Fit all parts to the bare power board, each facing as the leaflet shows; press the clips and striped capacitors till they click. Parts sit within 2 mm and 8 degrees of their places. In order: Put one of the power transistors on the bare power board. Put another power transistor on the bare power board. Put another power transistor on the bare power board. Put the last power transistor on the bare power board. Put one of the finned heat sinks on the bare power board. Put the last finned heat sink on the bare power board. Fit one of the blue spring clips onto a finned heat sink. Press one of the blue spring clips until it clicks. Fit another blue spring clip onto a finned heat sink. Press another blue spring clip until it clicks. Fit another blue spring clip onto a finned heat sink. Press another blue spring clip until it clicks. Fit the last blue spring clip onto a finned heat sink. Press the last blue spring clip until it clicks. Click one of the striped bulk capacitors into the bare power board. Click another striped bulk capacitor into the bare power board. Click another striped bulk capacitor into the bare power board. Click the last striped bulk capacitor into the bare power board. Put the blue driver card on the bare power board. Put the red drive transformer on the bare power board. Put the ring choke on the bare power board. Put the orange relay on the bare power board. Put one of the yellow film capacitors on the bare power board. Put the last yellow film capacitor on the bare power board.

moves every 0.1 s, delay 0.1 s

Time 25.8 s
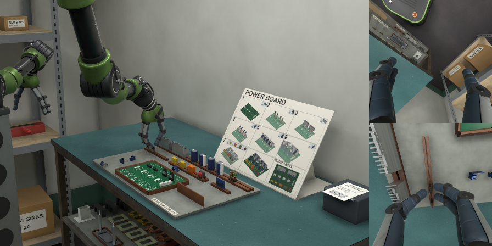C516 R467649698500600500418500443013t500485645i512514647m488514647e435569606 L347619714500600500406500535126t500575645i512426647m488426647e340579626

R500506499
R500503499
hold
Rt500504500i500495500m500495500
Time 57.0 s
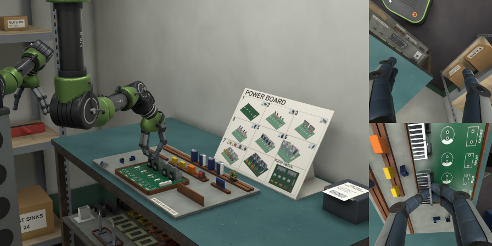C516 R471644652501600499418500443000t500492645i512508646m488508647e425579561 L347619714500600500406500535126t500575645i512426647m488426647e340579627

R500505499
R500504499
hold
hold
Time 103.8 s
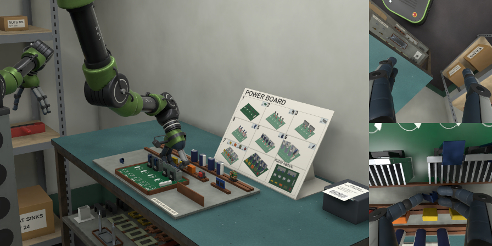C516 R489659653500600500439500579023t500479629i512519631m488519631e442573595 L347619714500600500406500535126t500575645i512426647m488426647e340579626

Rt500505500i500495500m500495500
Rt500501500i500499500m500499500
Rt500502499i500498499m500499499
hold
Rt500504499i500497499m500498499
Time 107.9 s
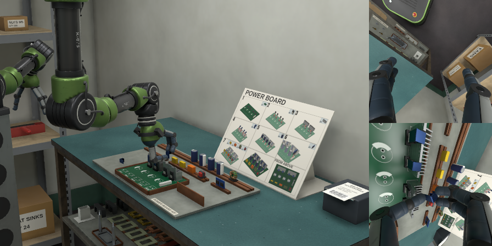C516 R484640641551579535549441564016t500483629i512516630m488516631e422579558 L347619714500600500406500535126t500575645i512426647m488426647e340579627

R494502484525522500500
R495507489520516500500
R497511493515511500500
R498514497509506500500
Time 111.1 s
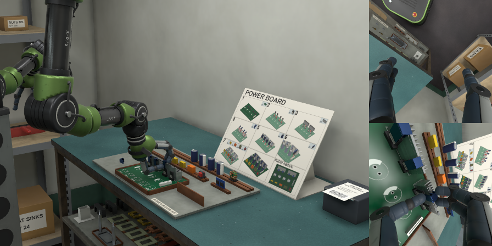C516 R482646635566565538563425519016t500483629i512516630m488515630e415576545 L347619714500600500406500535126t500575645i512426647m488426647e340579627

hold
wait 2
R499501499
R499503499501499500500
R499505499
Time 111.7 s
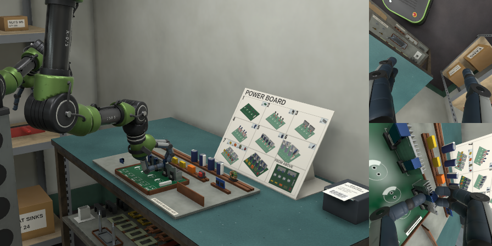C516 R482646635566565538563425519016t500483629i512516630m488515630e415576545 L347619714500600500406500535126t500575645i512426647m488426647e340579627

R500506499501499500500
R500506499
R500506499
hold
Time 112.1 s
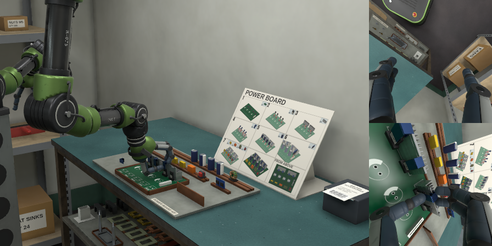C516 R482647635565565540563425519016t500483629i512516630m488515630e414576545 L347619714500600500406500535126t500575645i512426647m488426647e340579627

R500499499
hold
hold
hold
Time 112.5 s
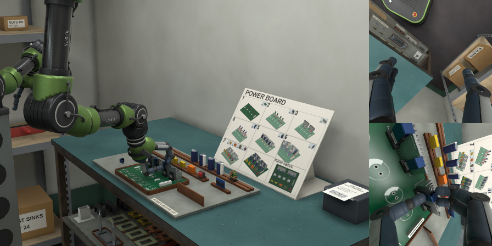C516 R482647635565564540563425519016t500483629i512516630m488516630e414576545 L346619714500600500406500535126t500575645i512426647m488426647e340579627

hold
hold
R499496499
R499494499
R500494499
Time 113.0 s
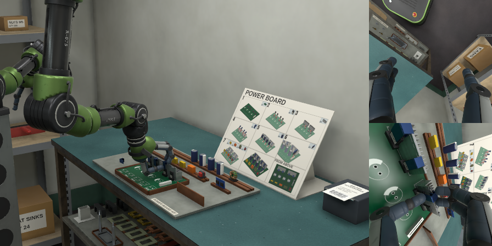C516 R482647635565565540563425519016t500483629i512516630m488515630e414576545 L347619714500600500406500535126t500575645i512426647m488426647e340579627

hold
hold
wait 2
R499501500
R499503500
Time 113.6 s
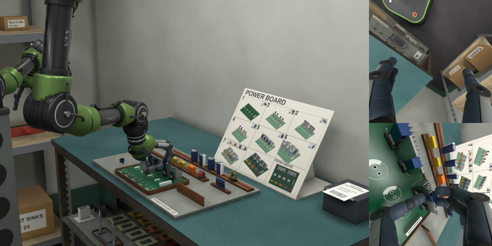C516 R482646635565565540563425519016t500483629i512516630m488515630e414576544 L347619714500600500406500535126t500575645i512426647m488426647e340579627

R500505500
R500505499
R500505499
R500505499
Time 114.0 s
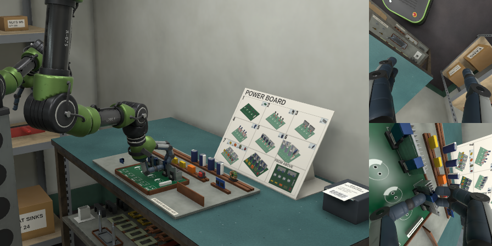C516 R482647635565565540563425519016t500483629i512516630m488515630e414576545 L347619714500600500406500535126t500575645i512426647m488426647e340579627

hold
R500499499
hold
hold
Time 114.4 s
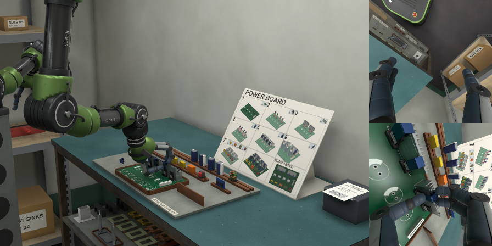C516 R482647635565564540563424519016t500483629i512516630m488516630e415576545 L346619714500600500406500535126t500575645i512426647m488426647e340579627

hold
hold
Rm500500501
R499498499
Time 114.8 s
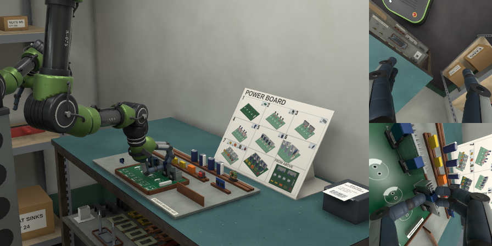C516 R482647635565565540563425519016t500483629i512516630m488515630e414576545 L347619714500600500406500535126t500575645i512426647m488426647e340579627

R499495499
R499494499
R500495500
hold
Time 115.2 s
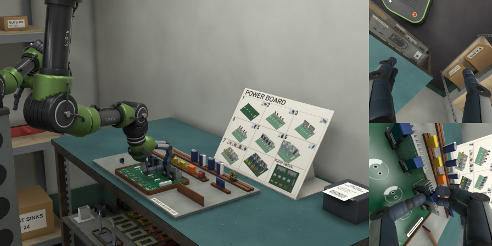C516 R482646635565565540563425519016t500483629i512517630m488516631e414576544 L347619714500600500406500535126t500575645i512426647m488426647e340579627

hold
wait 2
R499501499500501499500
R499503499500502498500
R499505499
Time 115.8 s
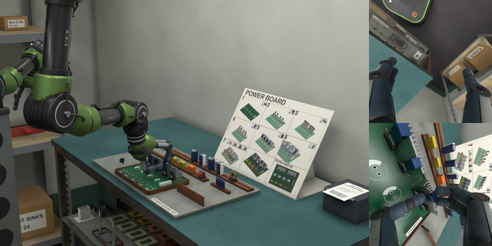C516 R482646635565565540563425519016t500483629i512517630m488516631e414576544 L347619714500600500406500535126t500575645i512426647m488426647e340579627

R499505500500502498500
R500505500
R500505499m500499499
R500504499
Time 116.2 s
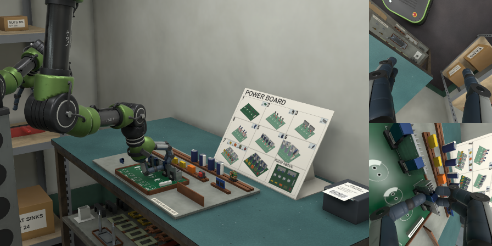C516 R482647635567563538562423518016t500483629i512517630m488516631e415576544 L347619714500600500406500535126t500575645i512426647m488426647e340579627

R500499499
hold
hold
hold
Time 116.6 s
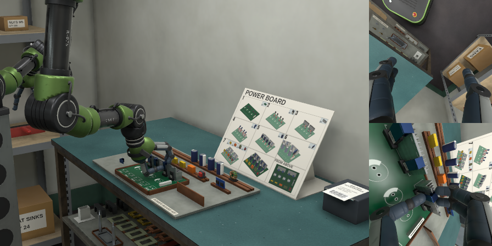C516 R482647635568563538561423518016t500483629i512517630m488516630e415576544 L347619714500600500406500535126t500575645i512426647m488426647e340579627

hold
hold
R499496499
R499493499
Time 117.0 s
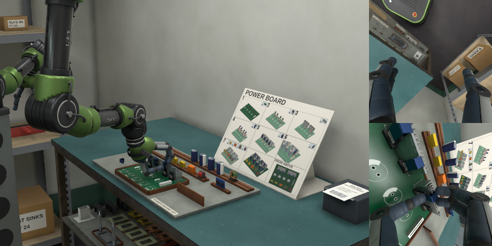C516 R482647635568563538561423518016t500483629i512517630m488516630e415576544 L347619714500600500406500535126t500575645i512426647m488426647e340579627

hold
hold
hold
hold
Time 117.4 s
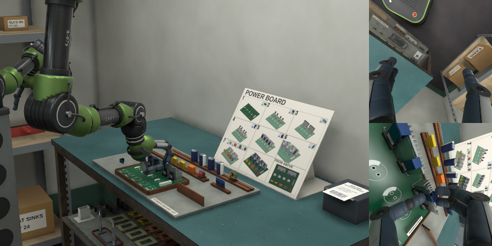C516 R482646635568563538562423518016t500483629i512517630m488516630e415576544 L347619714500600500406500535126t500575645i512426647m488426647e340579627

hold
R500499499498499500500
R500500499496499498500
R500500499494499497500
R500502499493498496500
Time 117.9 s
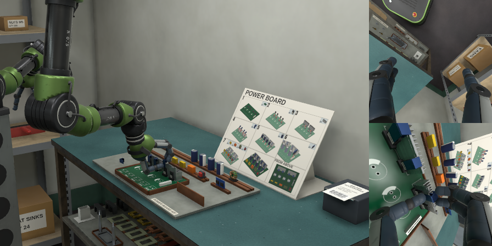C516 R482646635568563537561423520016t500483629i512517630m488516630e415576544 L347619714500600500406500535126t500575645i512426647m488426647e340579627

R500502499494498497500
R500503499496499498500
R499504499
R499505499
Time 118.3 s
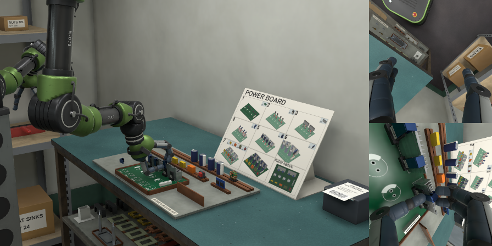C516 R482646635569563534558423526016t500483629i512517630m488516630e417577545 L347619714500600500406500535126t500575645i512426647m488426647e340579627

R500504499
hold
hold
hold
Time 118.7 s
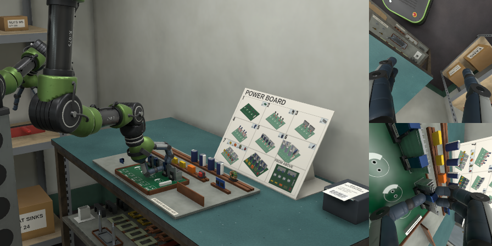C516 R482648635570563534558423526016t500483629i512517630m488516630e417577546 L347619714500600500406500535126t500575645i512426647m488426647e340579627

R500499500t500502499i500498499
R501498500t500499500i500499500m500499500
Rt500498500i500502500m500502500
Rt500498500
Ri500502500
